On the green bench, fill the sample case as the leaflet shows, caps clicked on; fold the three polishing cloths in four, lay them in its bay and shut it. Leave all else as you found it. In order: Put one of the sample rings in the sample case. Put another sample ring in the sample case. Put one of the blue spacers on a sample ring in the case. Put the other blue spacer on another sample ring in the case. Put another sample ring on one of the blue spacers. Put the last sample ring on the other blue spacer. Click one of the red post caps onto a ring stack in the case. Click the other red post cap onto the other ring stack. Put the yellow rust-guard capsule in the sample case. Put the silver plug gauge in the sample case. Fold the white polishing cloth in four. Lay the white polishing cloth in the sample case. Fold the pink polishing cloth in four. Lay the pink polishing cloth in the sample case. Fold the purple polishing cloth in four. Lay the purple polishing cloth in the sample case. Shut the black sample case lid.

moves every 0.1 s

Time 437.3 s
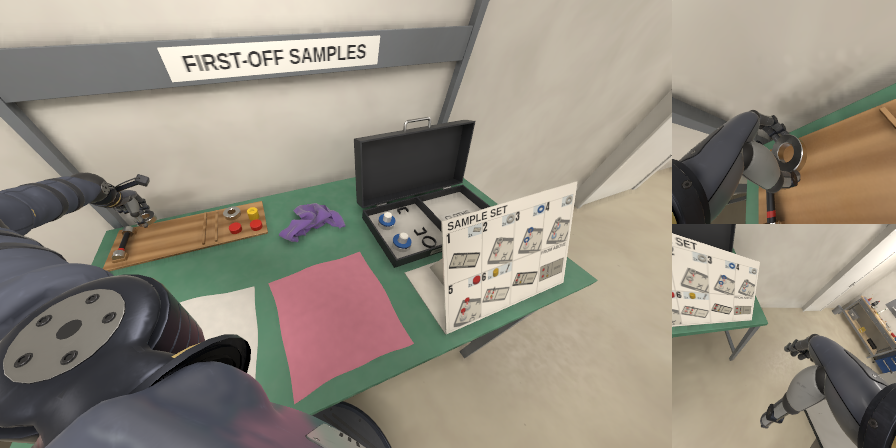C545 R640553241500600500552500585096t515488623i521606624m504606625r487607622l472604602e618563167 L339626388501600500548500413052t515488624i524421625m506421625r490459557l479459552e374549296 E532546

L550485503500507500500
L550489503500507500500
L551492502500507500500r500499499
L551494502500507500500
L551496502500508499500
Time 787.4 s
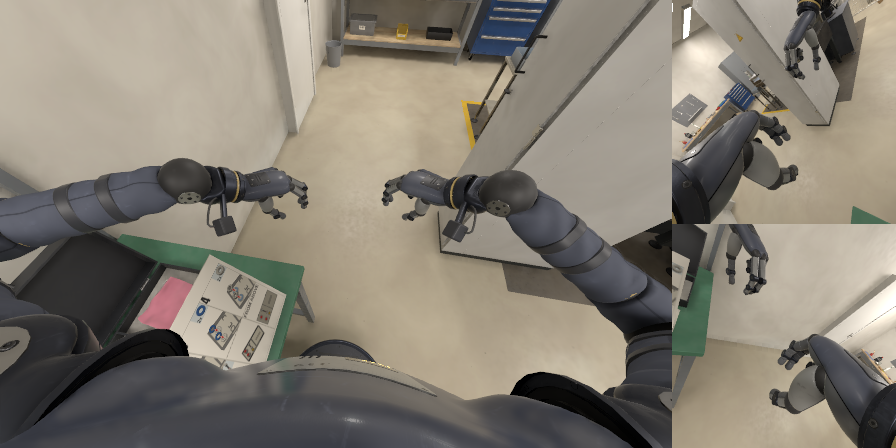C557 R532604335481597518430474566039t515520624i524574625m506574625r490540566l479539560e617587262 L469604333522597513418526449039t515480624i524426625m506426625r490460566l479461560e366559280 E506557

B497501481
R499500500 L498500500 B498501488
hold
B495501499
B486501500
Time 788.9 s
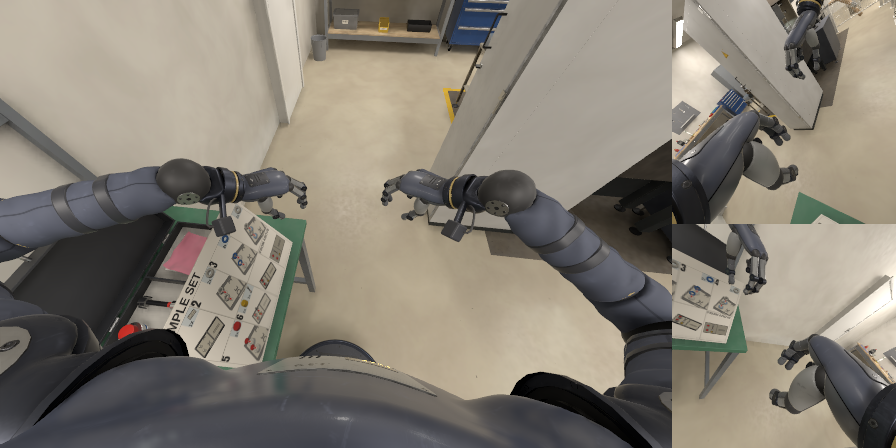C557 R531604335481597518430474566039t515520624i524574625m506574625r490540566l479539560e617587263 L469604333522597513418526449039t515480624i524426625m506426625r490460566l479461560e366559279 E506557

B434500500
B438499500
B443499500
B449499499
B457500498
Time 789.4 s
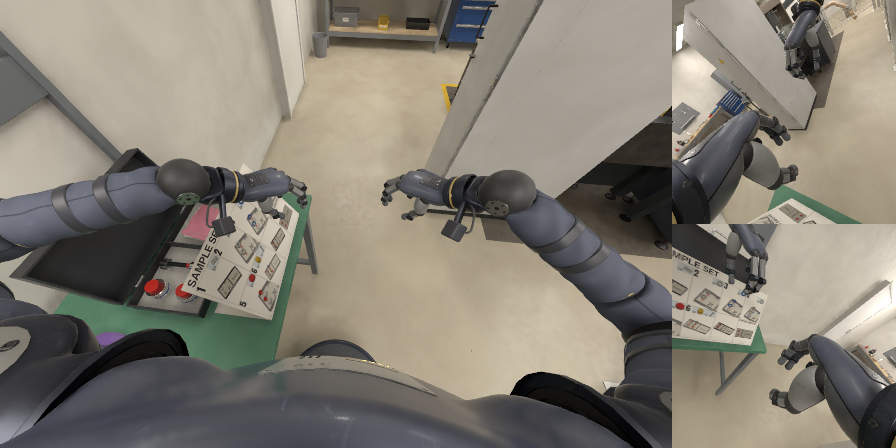C557 R532604335481597518430474566039t515520624i524574625m506574625r490540566l479539560e618587263 L469604333522597514418526449039t515480624i524426625m506426625r490460566l479461560e366559280 E506557

B466500498
B475500499
B484499500
B494500500
B500500503
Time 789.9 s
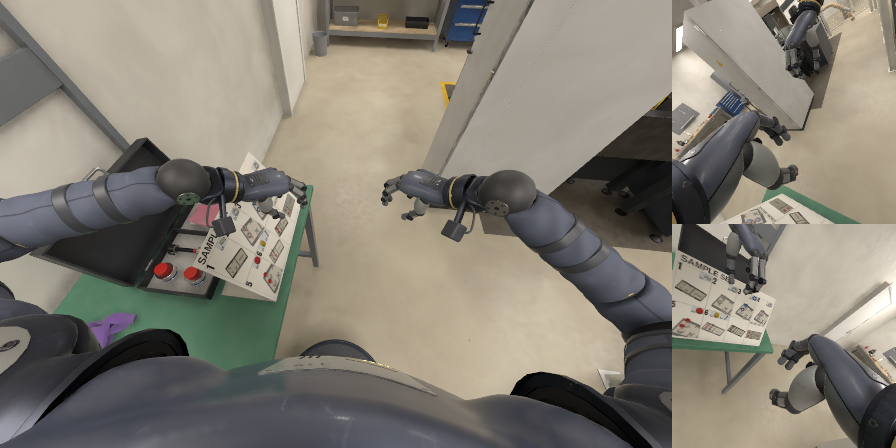C557 R532604335481597518430474566039t515520624i524574625m506574625r490540566l479539560e617587264 L469604333522597514418526449039t515480624i524426625m506426625r490460566l479461560e366559280 E506557

B502500508
B502500516
B502500523
B502500531
B502500537
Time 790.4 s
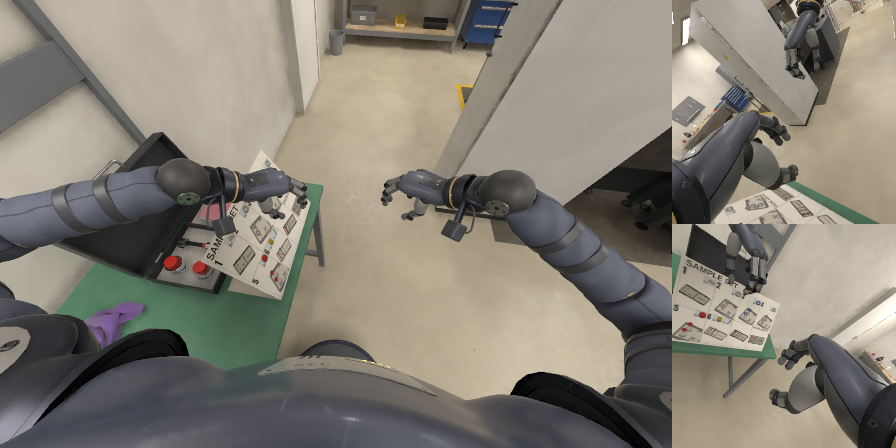C557 R531604335481597518430474566039t515520624i524574625m506574625r490540566l479539560e617587263 L469604333522597513418526449039t515480624i524426625m506426625r490460566l479461560e366559280 E506557

R499500501 L498500500 B503500543
B503500549
R499500501 B504500555
B504500560
B504500564
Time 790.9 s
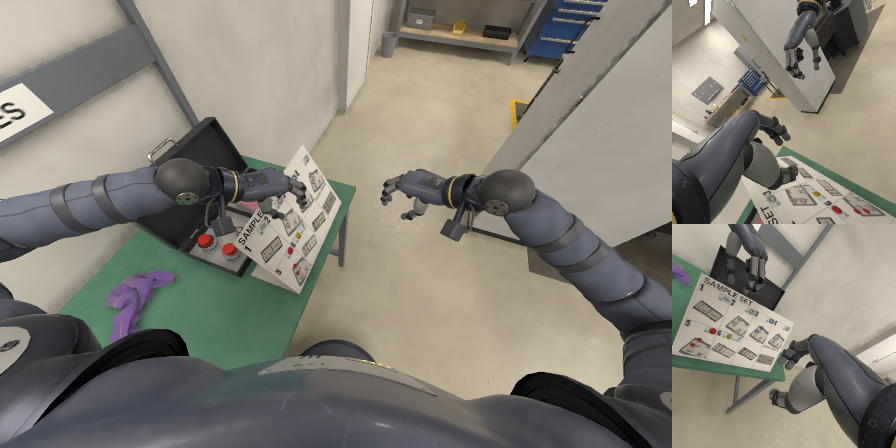C557 R531604335481597518430474566039t515520624i524574625m506574625r490540566l479539560e617587263 L468604333522597513418526449039t515480624i524426625m506426625r490460566l479461560e366559279 E506557

L499500499 B505500569
B505500573
B505500576
B505500579
B506500581
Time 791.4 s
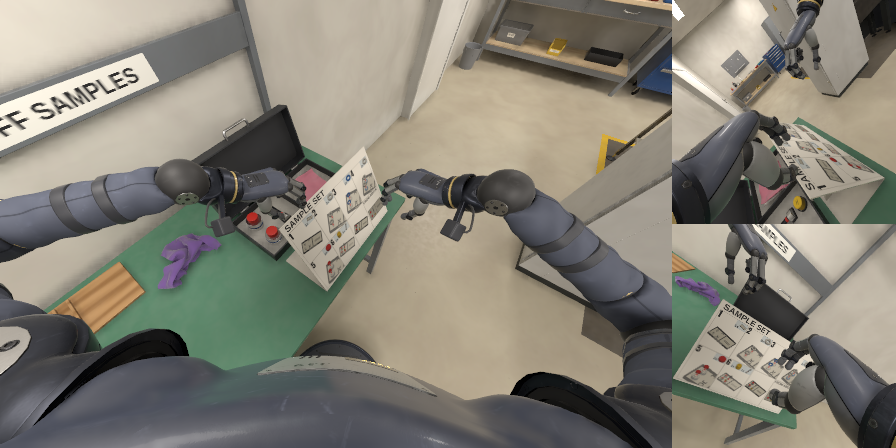C557 R531604335481597518430474566039t515520624i524574625m506574625r490540566l479539560e617587263 L468604333522597513418526449039t515480624i524426625m506426625r490460566l479461560e366559279 E506557

B506500583
R499500500 B506500584
B506500586
B506500586
B506500585
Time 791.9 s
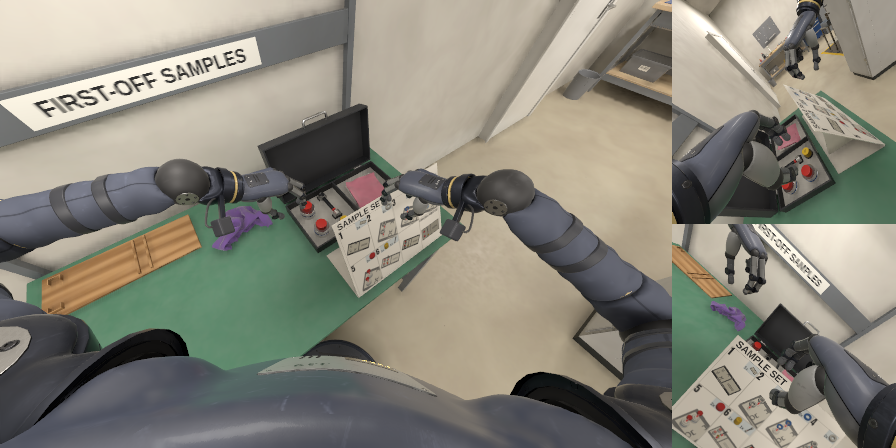C557 R531604335481597518430474566039t515520624i524574625m506574625r490540566l479539560e616587267 L468604333522597513418526449039t515480624i524426625m506426625r490460566l479461560e364559275 E506557

B506500584
B506500582
B505500580
B505500577
B505500574
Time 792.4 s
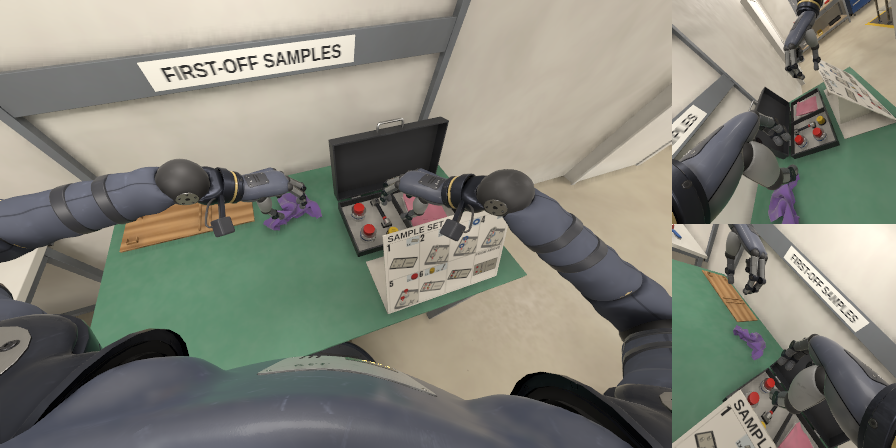C557 R531604335481597518430474566039t515520624i524574625m506574625r490540566l479539560e616587267 L468604333522597513418526449039t515480624i524426625m506426625r490460566l479461560e365559275 E506557

B505500571
B505500566
B505500561
R501500499 B504500556
B504500551
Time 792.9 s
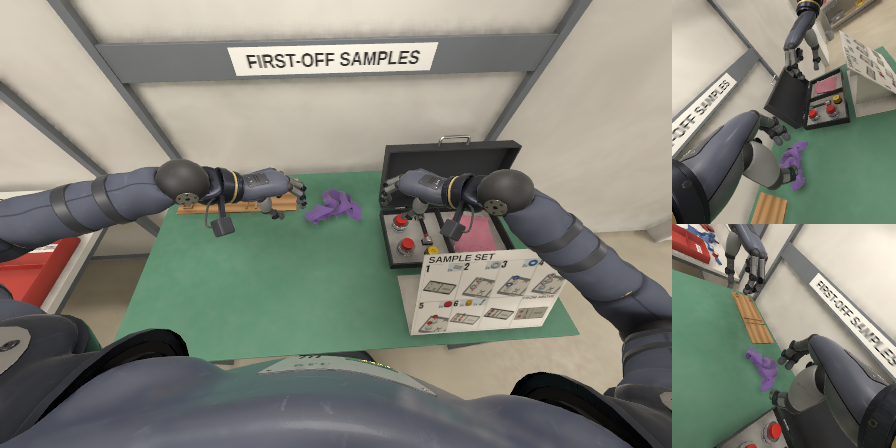C557 R531604335481597518430474566039t515520624i524574625m506574625r490540566l479539560e616587265 L468604333522597513418526449039t515480624i524426625m506426625r490460566l479461560e365559276 E506557

B503500544
B503500538
R501500500 B503500532
L501500500 B502500526
B501500519
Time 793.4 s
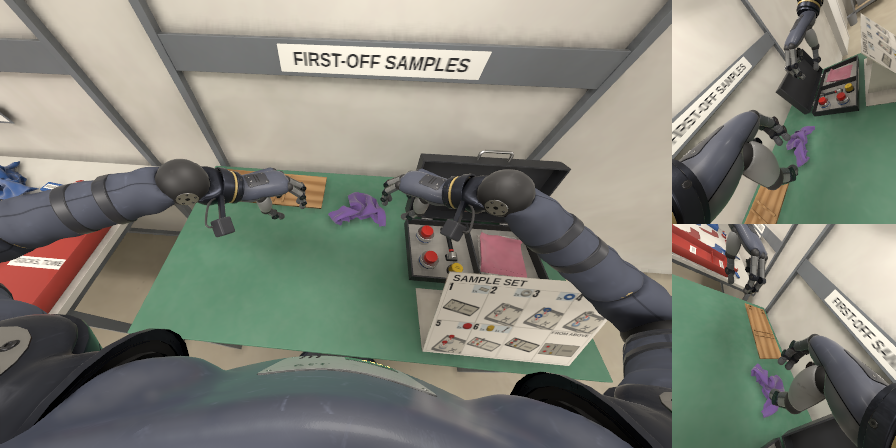C557 R531604335481597518430474566039t515520624i524574625m506574625r490540566l479539560e617587264 L468604333522597513418526449039t515480624i524426625m506426625r490460566l479461560e366559278 E506557

R501500499 B501500511
L501499499 B501500504
hold
R501500500
hold
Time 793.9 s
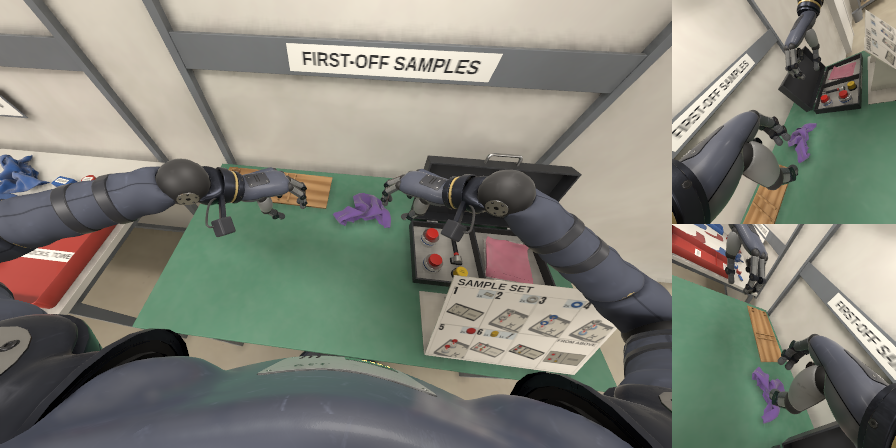C557 R531604335481597518430474566039t515520624i524574625m506574625r490540566l479539560e617587263 L469604333522597513418526449039t515480624i524426625m506426625r490460566l479461560e366559279 E506557

L500500500
L500500500
hold
hold
B502500496
B508500484
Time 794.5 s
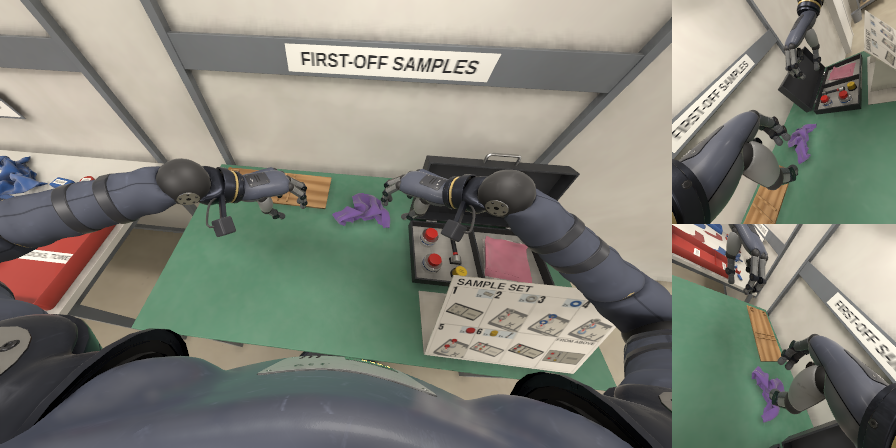C557 R532604335481597518430474566039t515520624i524574625m506574625r490540566l479539560e617587263 L469604333522597514418526449039t515480624i524426625m506426625r490460566l479461560e366559279 E506557

B517499466
R502501503 L502501503 B525499451
B530499444
R504502504 B530499444
L502500501 B526499449
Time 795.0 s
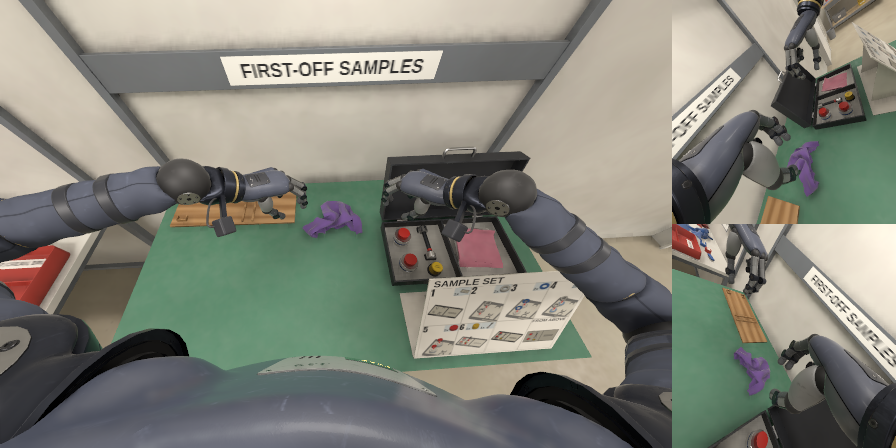C557 R532604334481597517430474566039t515520624i524574625m506574625r490540566l479539560e616587262 L469604333522597513418526449039t515480624i524426625m506426625r490460566l479461560e365559274 E506557

B519499462
R498498494 B510500480
R497498495 L497498495
R496498497 L496499496
hold
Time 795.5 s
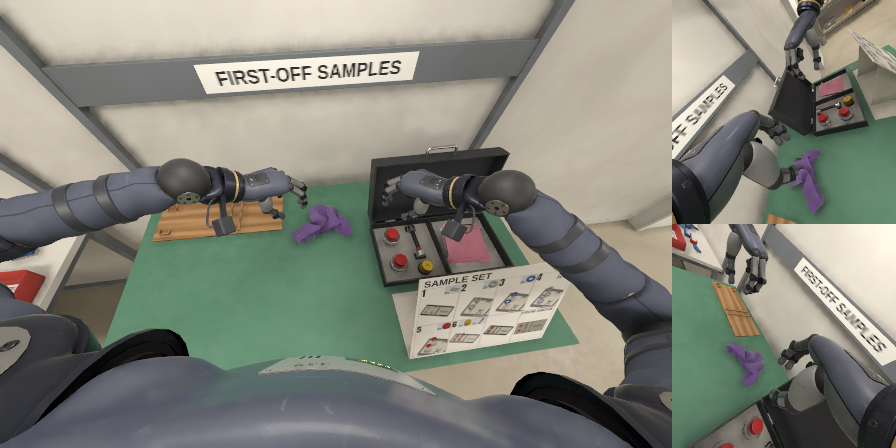C557 R532604335481597518430474566039t515520624i524574625m506574625r490540566l479539560e618587263 L469604333522597514418526449039t515480624i524426625m506426625r490460566l479461560e367559280 E506557

hold
hold
hold
hold
hold
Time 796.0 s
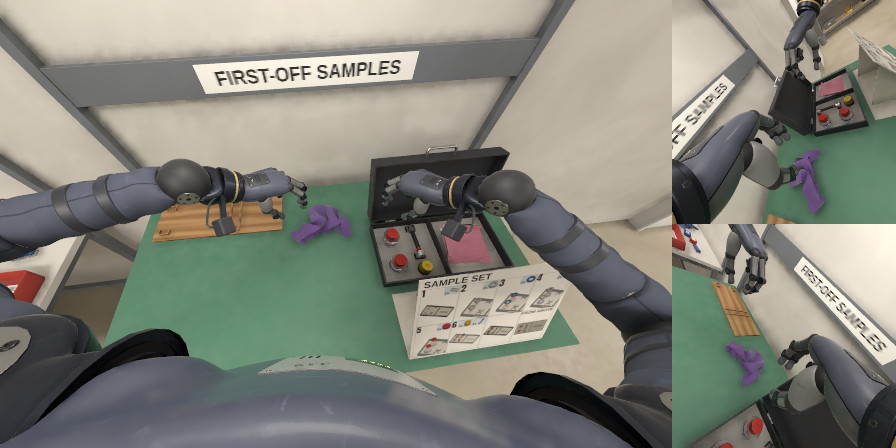C557 R531604335481597518430474566039t515520624i524574625m506574625r490540566l479539560e617587263 L469604333522597513418526449039t515480624i524426625m506426625r490460566l479461560e366559279 E506557

hold
L504507502500497500500t500499500i500501500m500501500
L510516504499494501500t500495500i500505500m500504500
L515525506498492502500
L518530508498489502500i500505500m500504500
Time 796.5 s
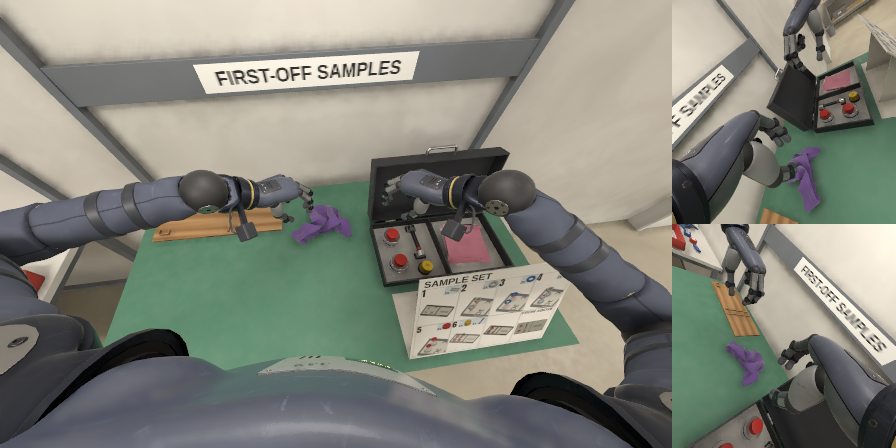C557 R532604335481597518430474566039t515520624i524574625m506574625r490540566l479539560e617587263 L473612335519597513423523441031t515476624i524430625m506429625r490460566l479461560e370564283 E506557

L520534509498487502500t500497500i500504500m500504500
L521537511498486502500t501495499m500503499r500500499l500500499
L522539512498486502500t500498500i500501500m500502500r500500501l501500500
L522540513498485503500t501494499i499503499m500503499r500500499
L521539514499485503500t501488497i499507498m500506498r500500497l500500498
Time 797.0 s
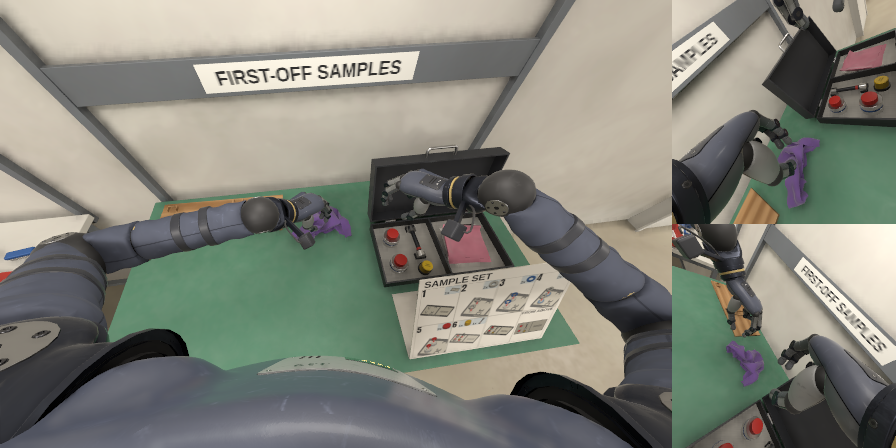C557 R532604335481597518430474566039t515520624i524574625m506574625r490540566l479539560e617587263 L484633341512598513440517422021t515470624i523435625m506434624r490460566l479461559e385585291 E506557

L521539514499485502500t500499500i500501500m500500501r500500499l499500500e536533507
L520539515498486502500t499505501i501497501r500500501l500500501
L520539516497487503500
L521538518496489503500
L521535521496490502500
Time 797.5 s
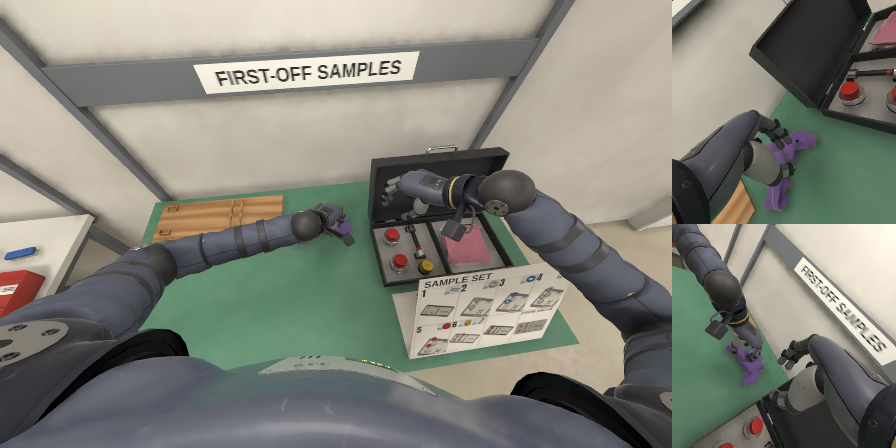C557 R532604335481597518430474566039t515520624i524574625m506574625r490540566l479539560e617587263 L495654351505599509460510409025t515473624i524433625m506433626r490460566l479461560e405600295 E506557

L520535523496490502500
L519535524496491502500
L517537522496491501500e540508508
L514538520496491501500
L508536514497493501500
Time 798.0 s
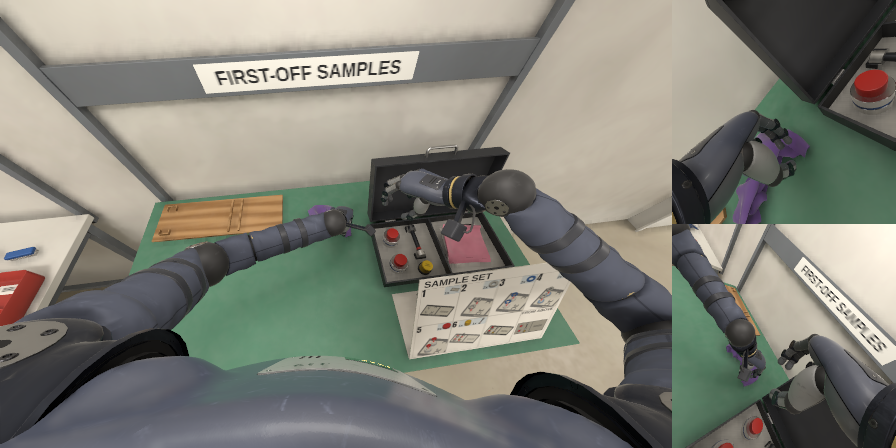C557 R531604335481597518430474566039t515520624i524574625m506574625r490540566l479539560e617587263 L504674362501600501476501403025t515473624i524433625m506433626r490460566l479461560e427606299 E506557

L504532508499495501500
L500525503501498500500
L500517501
L499509500
L500503500501500500500
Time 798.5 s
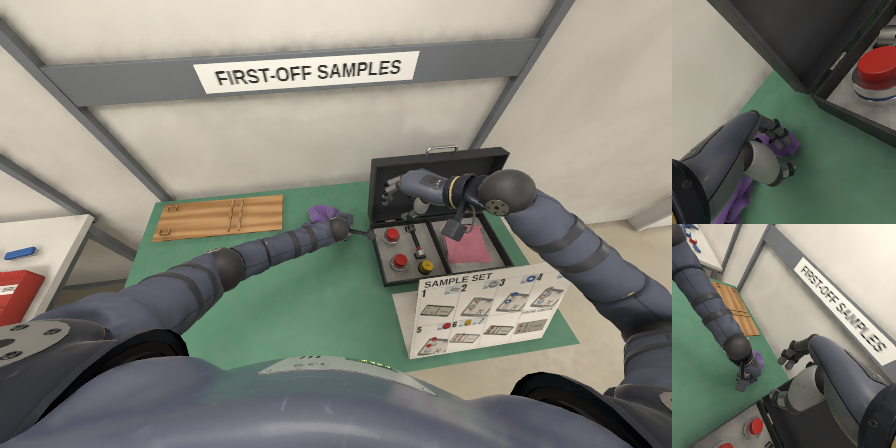C557 R532604335481597518430474566039t515520624i524574625m506574625r490540566l479539560e617587263 L505684363500600501479501402025t515473624i524433625m506433626r490460566l479461560e435609297 E506557

hold
hold
hold
L499502499
L499505499
L500507499
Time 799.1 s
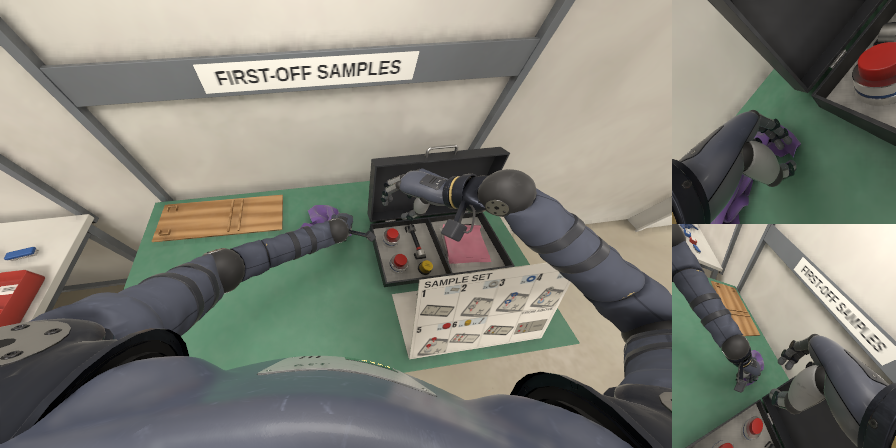C557 R532604335481597518430474566039t515520624i524574625m506574625r490540566l479539560e617587263 L505685363500600502479502402025t515473624i524433625m506433626r490460566l479461560e435609296 E506557

L500507499
L500507499
L500507499
L500507499501500500500
L500507499
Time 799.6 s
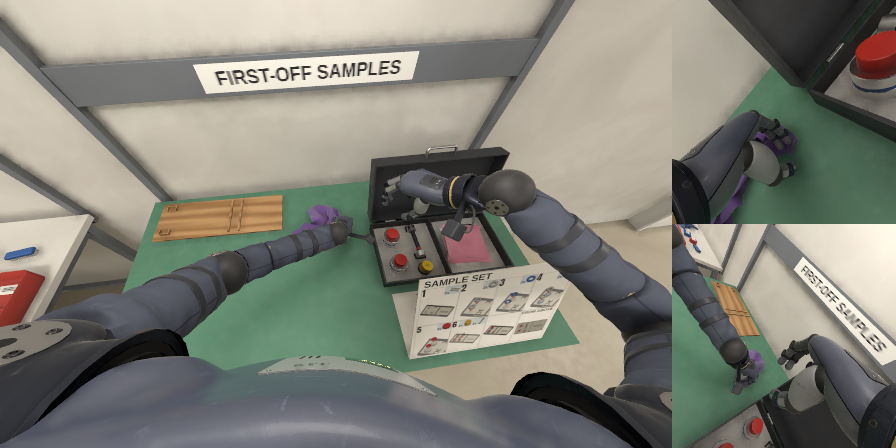C557 R532604335481597518430474566039t515520624i524574625m506574625r490540566l479539560e617587263 L505688363500600503479503402024t515473624i524434625m506434625r490460566l479461560e437610296 E506557

L499507498
L499506498i500499500
L499505499499500500500
L499504499t501501501
hold
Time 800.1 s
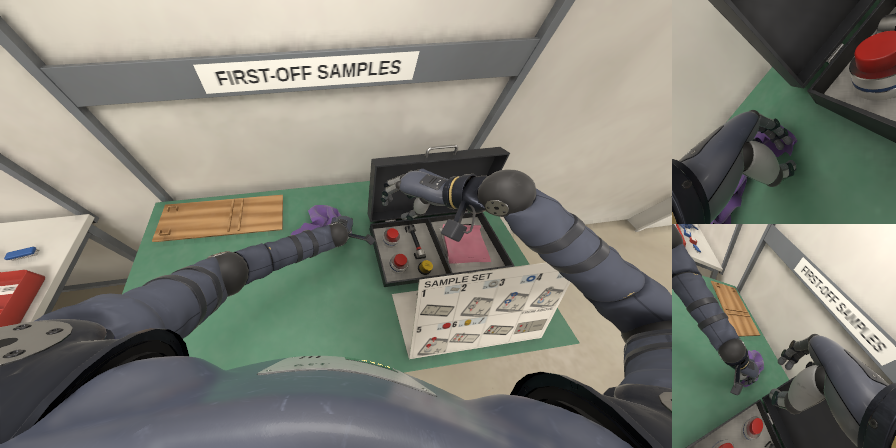C557 R532604335481597518430474566039t515520624i524574625m506574625r490540566l479539560e617587263 L505688363501600503479503402024t514473624i524433625m506434625r490460566l479461560e437610295 E506557

hold
L499503499i500499501m500499501
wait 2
Lt501502500
hold
Lt501502500
Lt500496500i500505500m500504500
Lt500495500i500506500m500505500
Lt500495500i500506500m500505500
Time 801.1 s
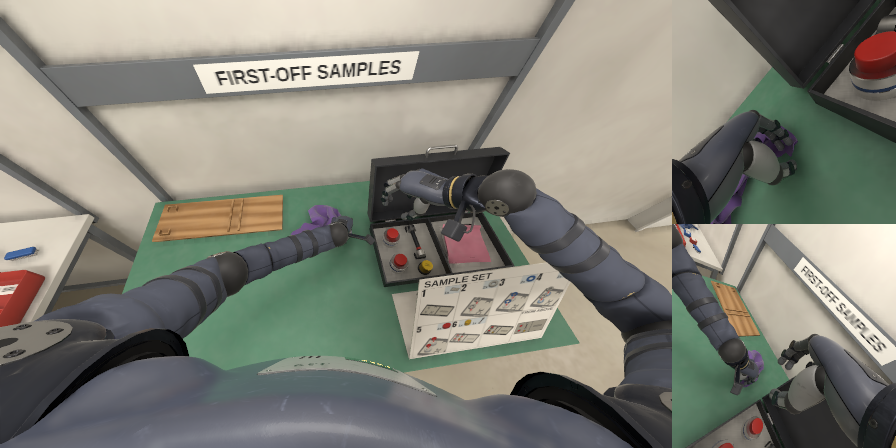C557 R532604335481597518430474566039t515520624i524574625m506574625r490540566l479539560e617587263 L505688363501600503479503402020t515471625i524436626m506436625r490460566l479461560e437610295 E506557

L499503499t500495500i500507500m500505500
Lt499495500i500506500m500505500
Li500507500m500505500
Lt500495500i500507500m500505500
Lt500495500i500507500m500505500
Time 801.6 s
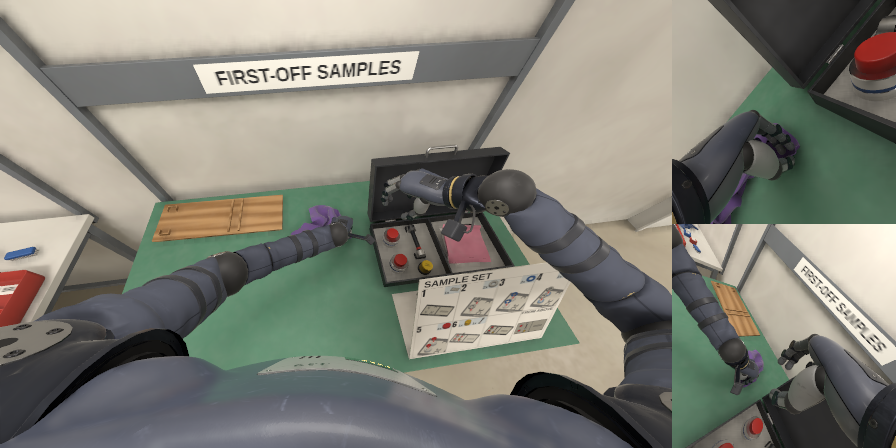C557 R532604335481597518430474566039t515520624i524574625m506574625r490540566l479539560e617587263 L505688363501600503479503402005t515465625i524445626m506444625r490460566l479461560e437610295 E506557

Lt500495500i500507499m500505500
Lt500495500i500506498m500505500
Lt500494500m500505500
Lt500492499m500505500
L499503499t500492499m500504500
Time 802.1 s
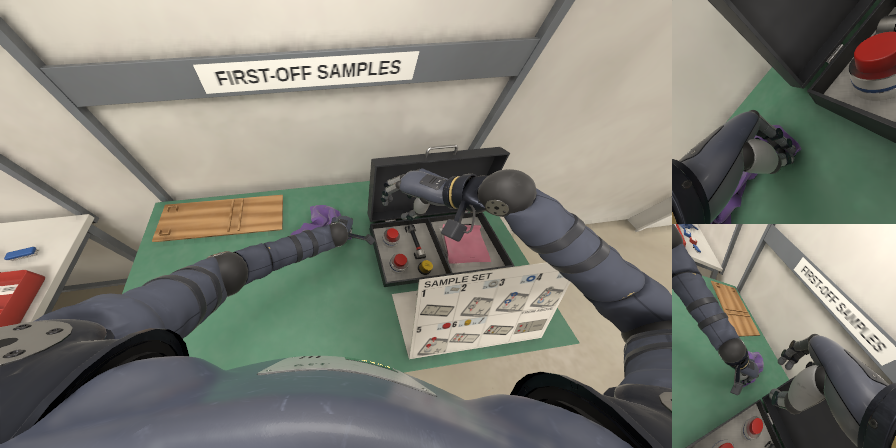C557 R531604335481597518430474566039t515520624i524574625m506574625r490540566l479539560e617587263 L505688363501600503479503402000t515461626i525451625m506450625r490460566l479461560e437610295 E506557

Lt501491497i498502499m500502499
Lt502481492i496508497m499507496r500500498l500500498
Lt503472487i495512495m498511493r500500497
Lt503471486i495514494m498512493l501500497
Lr500500497l501499497
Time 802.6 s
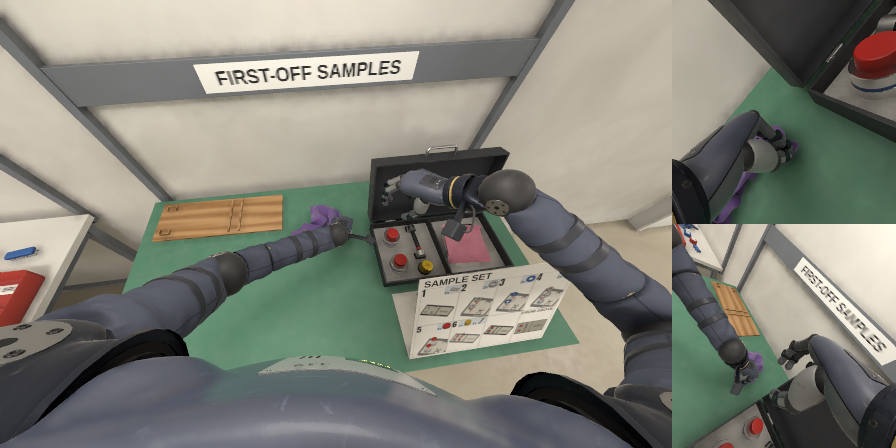C557 R532604335481597518430474566039t515520624i524574625m506574625r490540566l479539560e617587263 L505688363501600503479503402000t516455624i523451625m507454624r490460564l479461558e437610295 E506557

L499503500r500500497
Ll501500498
Lr500500497l500500498
L499503500l500500498
Lr500499497l500500498
L499504500l500499498
Lr500499498l500499498
hold
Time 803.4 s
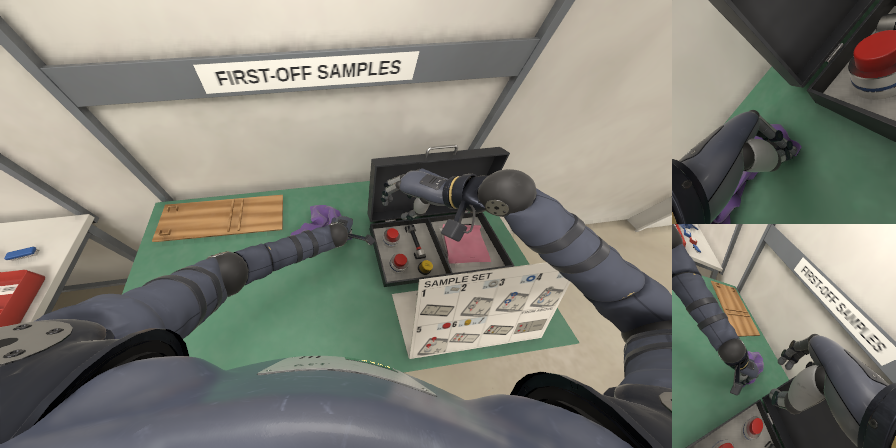C557 R532604335481597518430474566039t515520624i524574625m506574625r490540566l479539560e617587263 L505688363501600503479503402000t516454624i526454624m507454624r490459557l478459552e437610296 E506557

Lr500499499l500499499
L499503500l500499499
Lr499499499
Lr499499499
L499504500
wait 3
L500498500
L499495500
L499490500i494511495
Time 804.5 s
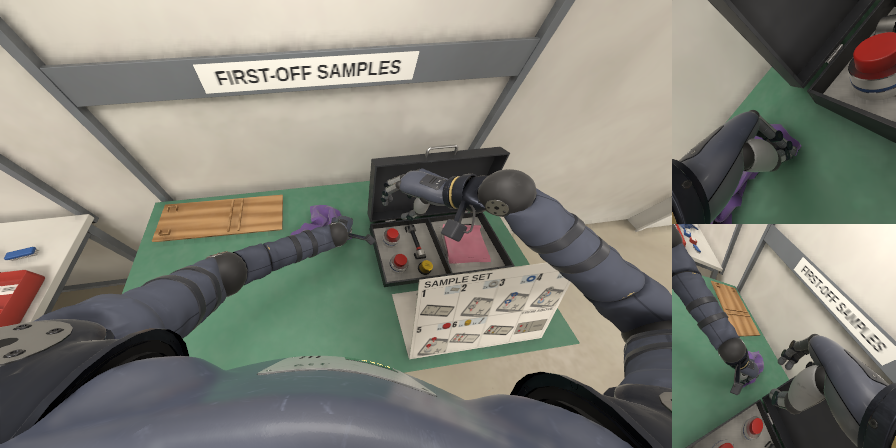C557 R531604335481597518430474566039t515520624i524574625m506574625r490540566l479539560e617587263 L505687362501600503479503402000t516454624i526454624m507454624r490458556l478458551e436610295 E506557

L499485499501500500500
L497482497503500500500r500499500
L496481496504501499500i498516493
L495482495504502499500
L493483494504502499500
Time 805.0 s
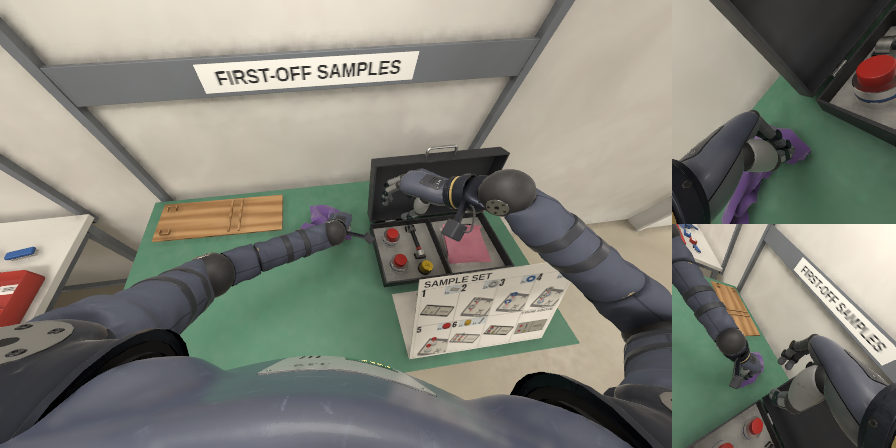C557 R531604335481597518430474566039t515520624i524574625m506574625r490540566l479539560e617587263 L503678361502600508478508403000t515455624i525453625m506455624r490457556l478458551e429610294 E506557

L492486493504501499500t500502500i499499500m500495501
L493488494503501499500i498496501r500502504l501502503
L495491495502501499500m500496502r500502506l501502505
L496495496t501486494i496507497m499505498r500501503l501501503e492498500
L498498498501500500500t501488495i498507497m499504498r500499497l500499498e496498501
